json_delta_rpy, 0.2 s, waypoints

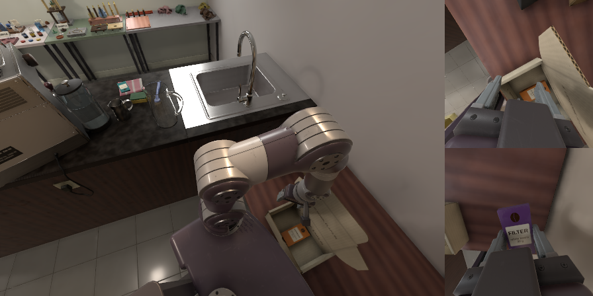R 296 -308 907, 0 0 -100, 4 -100 0, 55. L 333 115 928, 6 12 -99, 63 -77 -6, 72. Base. Head 57 54. Camera -19 60 1624, 31 49 -81, 84 -54 0

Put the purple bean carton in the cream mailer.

{"right": {"position": {"x": 0.3, "y": -0.2, "z": -0.1}, "rotation": {"roll": 0.0, "pitch": 0.1, "yaw": -0.7}, "grip": 0.56}, "left": {"position": {"x": 8.2, "y": 93.7, "z": 28.6}, "rotation": {"roll": 4.8, "pitch": -7.2, "yaw": 42.1}}, "base": {"forward": -0.4, "left": 0.0, "turn_left": 0.0}, "head": {"pan": -1.0, "tilt": 0.2}}
